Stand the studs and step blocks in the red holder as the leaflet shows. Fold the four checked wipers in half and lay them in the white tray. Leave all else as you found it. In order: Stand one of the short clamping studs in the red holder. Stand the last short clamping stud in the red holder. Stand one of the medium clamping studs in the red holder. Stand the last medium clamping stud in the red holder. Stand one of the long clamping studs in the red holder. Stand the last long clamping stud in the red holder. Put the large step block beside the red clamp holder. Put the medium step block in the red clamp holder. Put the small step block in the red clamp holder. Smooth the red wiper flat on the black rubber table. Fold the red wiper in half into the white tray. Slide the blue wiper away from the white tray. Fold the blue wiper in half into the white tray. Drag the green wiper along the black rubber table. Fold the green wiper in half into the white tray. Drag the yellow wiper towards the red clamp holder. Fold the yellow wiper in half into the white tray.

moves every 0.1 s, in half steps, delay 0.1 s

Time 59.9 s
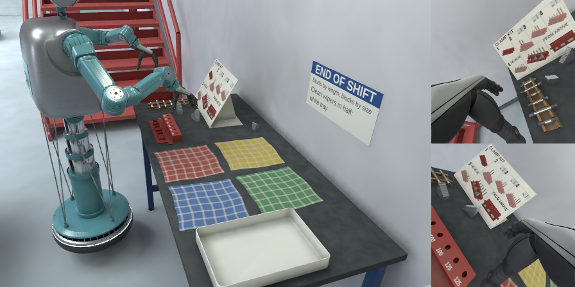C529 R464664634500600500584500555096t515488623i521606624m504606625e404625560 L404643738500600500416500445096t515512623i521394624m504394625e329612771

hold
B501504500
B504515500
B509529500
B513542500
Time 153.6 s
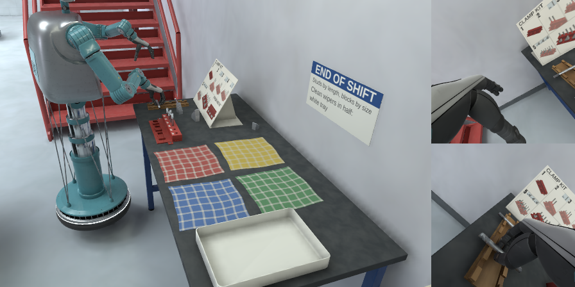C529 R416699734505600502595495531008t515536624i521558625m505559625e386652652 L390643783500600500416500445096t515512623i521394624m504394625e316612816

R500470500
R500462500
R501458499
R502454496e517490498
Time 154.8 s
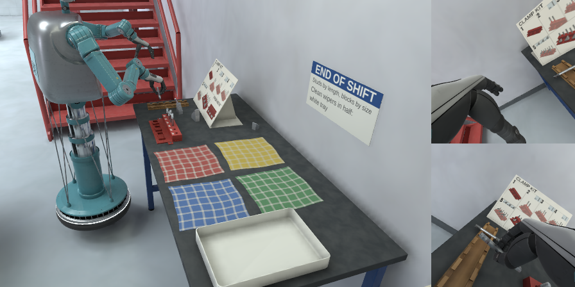C529 R421676721508597523597487520008t515536624i521558625m505559625e389647633 L391643783500600500416500445096t515512623i521394624m504394625e316612817

R518476446526508498500
R519474444526510498500
R519476444526510498500
R518476446526510498500
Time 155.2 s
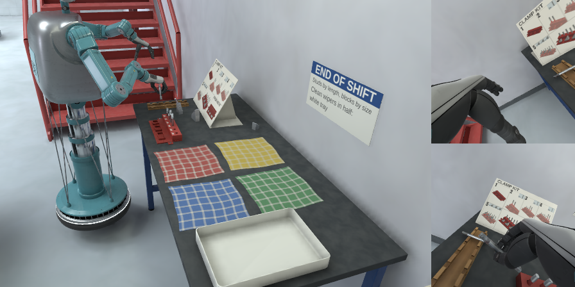C529 R425671711510592538598484512008t515536624i521558625m505559625e387642619 L391643783500600500416500445096t515512623i521394624m504394625e316612817

R518476446526510498500
R519476444526510498500
R519476444524510497500e482440435
R518476446524510497500e481438441
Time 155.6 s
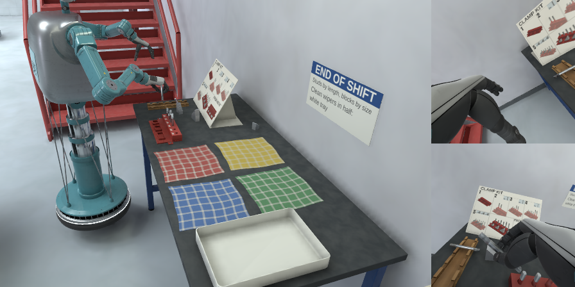C529 R429666700514583554598482502008t515536624i521558625m505559625e383632604 L390643783500600500416500445096t515512623i521394624m504394625e316612817

R516478447526510498500
R516482447526510498500
R519484447526510498500
R519488447526510498500
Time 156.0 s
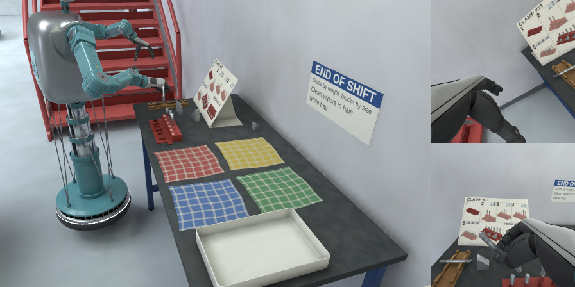C529 R432661690520572567598481492008t515536624i521558625m505559625e378620592 L390643783500600500416500445096t515512623i521394624m504394625e316612817

R518492446526510498500e435502476
R518498446524510497500e426516484
R518500446524510497500e422528495
R518500446526510498500e422536504
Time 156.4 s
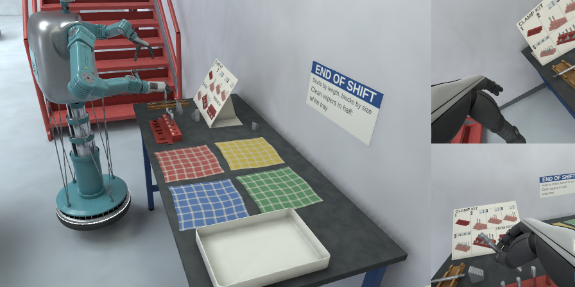C529 R437659679525558577597482482008t515536624i521558625m505559625e365619587 L391643783500600500416500445096t515512623i521394624m504394625e316612817

R518502446526510498500e426540511
R519502447526510498500t502509497m500497499e433542518
R518502448526510498500e439542526
R518500448526512498500e446542530
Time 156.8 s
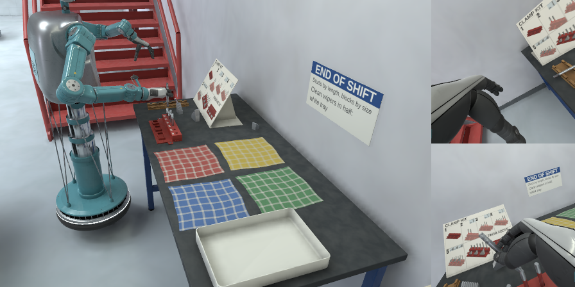C529 R441659668531542585595485472008t516536624i521558625m505559625e350627589 L390643783500600500416500445096t515512623i521394624m504394625e316612817

R518500448526512498500
R518502448526510498500
R518502448526510498500
R518502448526510498500
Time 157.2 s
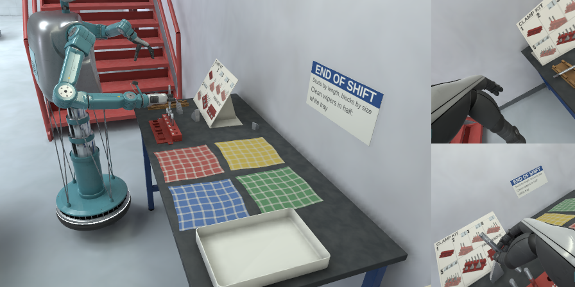C529 R445658657538526589592490463008t516536624i521559625m504559625e340635595 L390643783500600500416500445096t515512623i521394624m504394625e316612816

R516502450524510497500
R516504453524510497500e489534535
R515506457523510498500e494530532
R513512464518508499500e500524527
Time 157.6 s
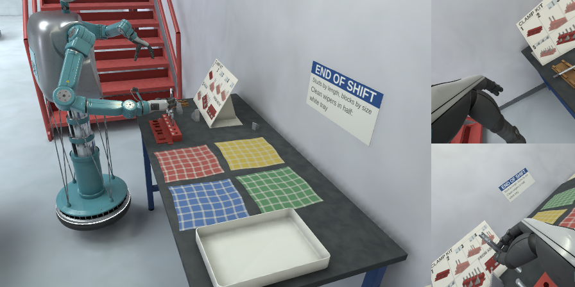C529 R449659647545509589589496455008t516536624i521559625m504559625e337641601 L390643783500600500416500445096t515512623i521394624m504394625e316612816

R510518472514506498500
R508528482510504499500
R505534490
R502540496
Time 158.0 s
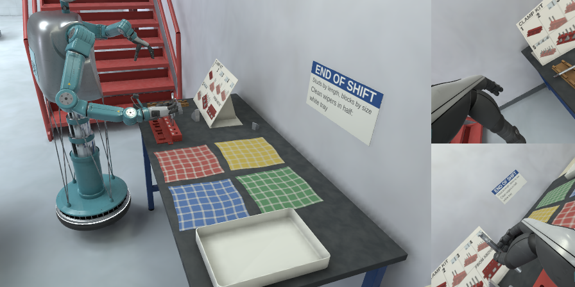C529 R451663641548500588588500452008t516536624i521559625m504559625e337646607 L390643783500600500416500445096t515512623i521394624m504394625e316612816

R499542499
R500540500
R500540500
R500536500
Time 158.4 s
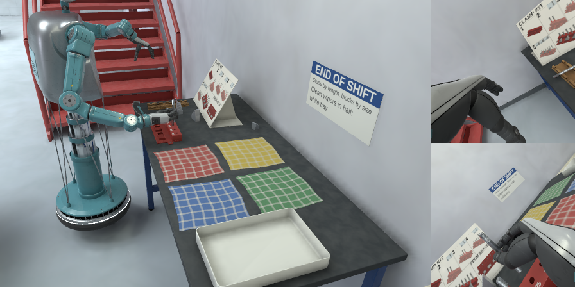C529 R451672641548500588588500452008t516536624i521559625m504559625e340650612 L390643783500600500416500445096t515512623i521394624m504394625e316612816

R500530500
R500522500
R500516500
R500510500
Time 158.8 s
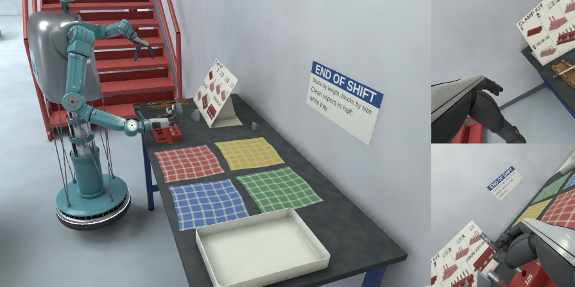C529 R451677641548500588588500452008t516536624i521559625m504559625e341651614 L390643783500600500416500445096t515512623i521394624m504394625e316612816

R500506500
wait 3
R500500500
R500502500
R500504500
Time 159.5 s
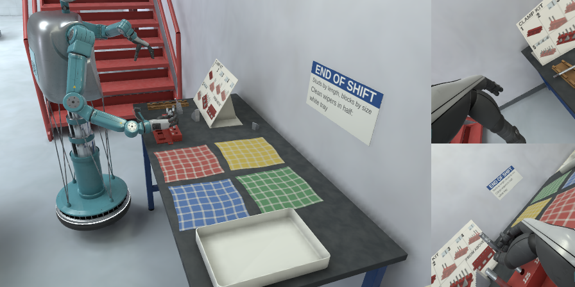C529 R451678641548500588588500452008t516536624i521559625m504559625e341652615 L390643783500600500416500445096t515512623i521394624m504394625e316612816

R500506500
R500508500
R500510500
R500510500
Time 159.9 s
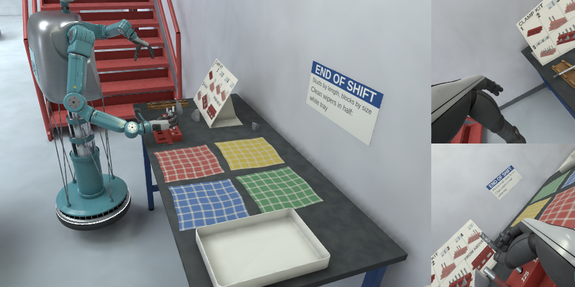C529 R451680641548500588588500452008t516536624i521559625m504559625e342652615 L390643783500600500416500445096t515512623i521394624m504394625e316612816

R500510500
R500510500
R500510500
R500510500
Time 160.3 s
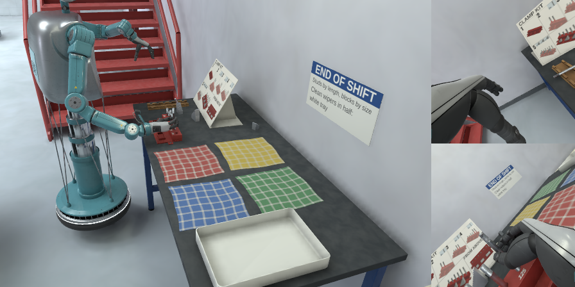C529 R451682641548500588588500452008t516536624i521559625m504559625e343653616 L390643783500600500416500445096t515512623i521394624m504394625e316612816

R500510500
R500510500
R500510500
R500510500
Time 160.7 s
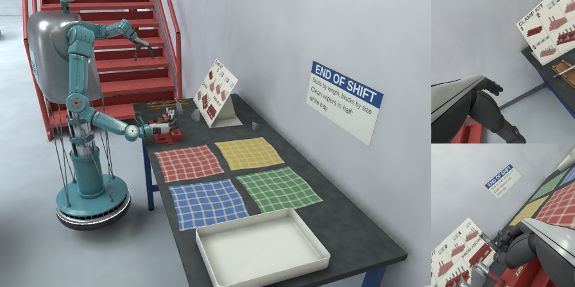C529 R451684641548500588588500452008t516536624i521559625m504559625e344654618 L390643783500600500416500445096t515512623i521394624m504394625e316612816

R500510500
R500508500
R500508500
hold
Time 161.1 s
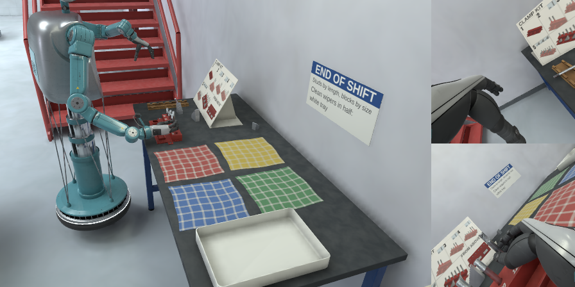C529 R451686641548500588588500452008t516536624i521559625m504559625e345654618 L390643783500600500416500445096t515512623i521394624m504394625e316612816

hold
R500500500
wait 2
Rt500506498i499496499
Rt500502500i500499500m500499500
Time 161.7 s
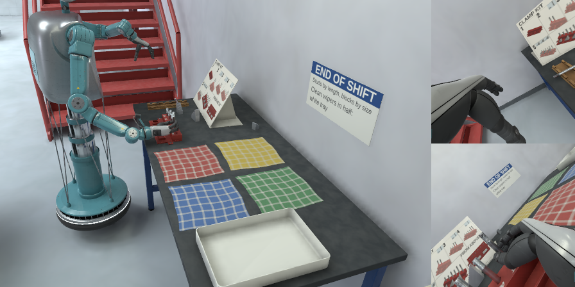C529 R451687641548500588588500452008t516536624i521559625m504559625e345654619 L390643783500600500416500445096t515512623i521394624m504394625e316612816

Rt500499500i500501500m500501500
Rm500502500
Rt501498500i500502500m500502500
Rt501498500i500503500m500503500
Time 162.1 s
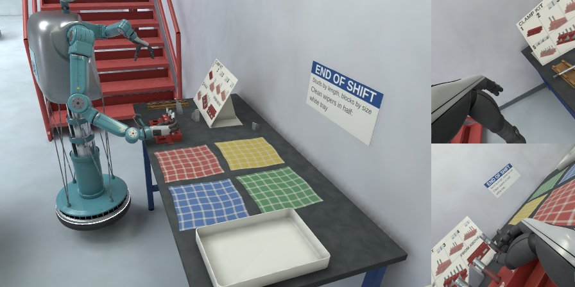C529 R451687641548500588588500452011t515535624i521560625m504561625e345654619 L390643783500600500416500445096t515512623i521394624m504394625e316612816

Rt500496500i500504500m500504500
Rt500496500
Rt499496500
Ri500501500
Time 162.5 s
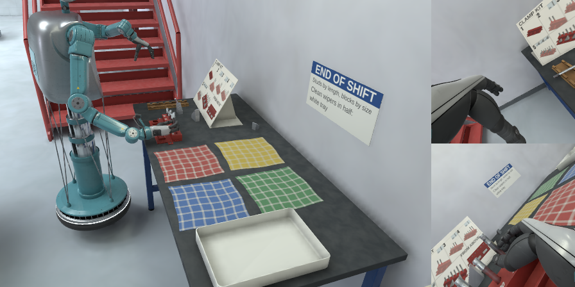C529 R451687641548500588588500452019t516531624i521564625m504565625e345654619 L390643783500600500416500445096t515512623i521394624m504394625e316612816

hold
Rt500499500i500501500
hold
hold
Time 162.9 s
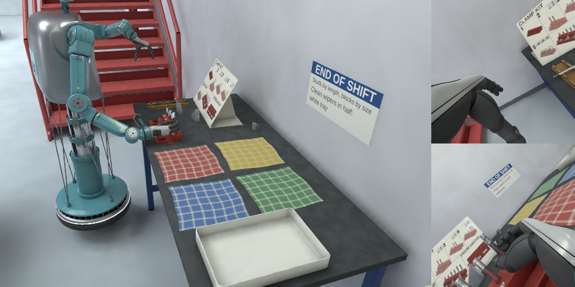C529 R451687641548500588588500452021t515529624i521565625m504565625e345654619 L390643783500600500416500445096t515512623i521394624m504394625e316612816

hold
hold
hold
hold
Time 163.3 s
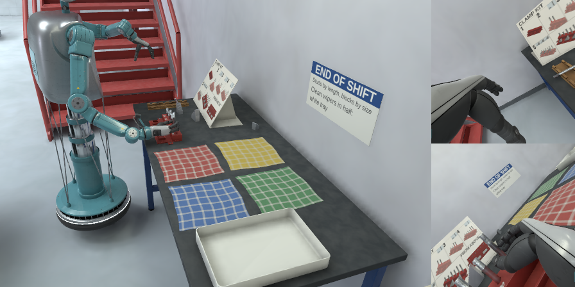C529 R451687641548500588588500452022t515529624i521565625m504565625e345654619 L390643783500600500416500445096t515512623i521394624m504394625e316612816

hold
hold
R497498497e498502504
R496496493e496502501
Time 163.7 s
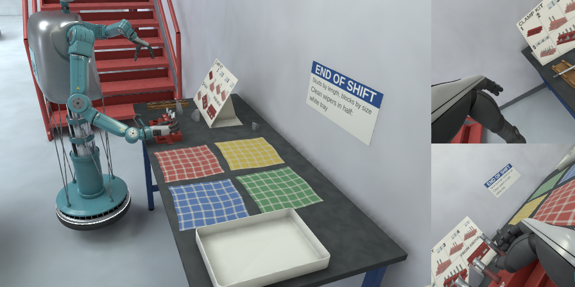C529 R451687641548500588588500452022t515529624i521565625m504565625e345654619 L390643783500600500416500445096t515512623i521394624m504394625e316612816

R493490487
R491486484
R490478480
R490470480500498500500
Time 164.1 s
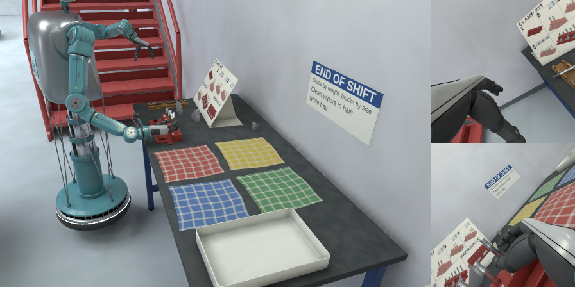C529 R449685638548501588588500452022t515529624i521565625m504565625e343653617 L390643783500600500416500445096t515512623i521394624m504394625e316612816

R492458485497498500500
R496450493494498500500
R499444499494498500500
R500442500493498501500
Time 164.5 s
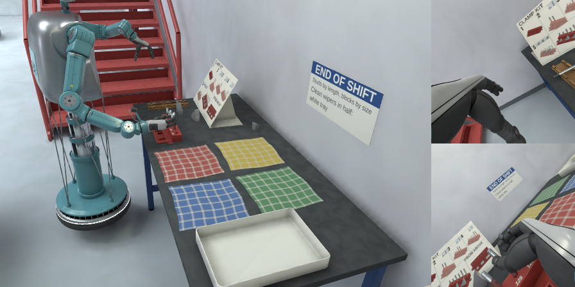C529 R448675635547503588588499453022t515529624i521565625m504565625e339649611 L390643783500600500416500445096t515512623i521394624m504394625e316612816

R500446506490496501500
R501450516487494501500
R500462530483492499500
R499474544479492500500
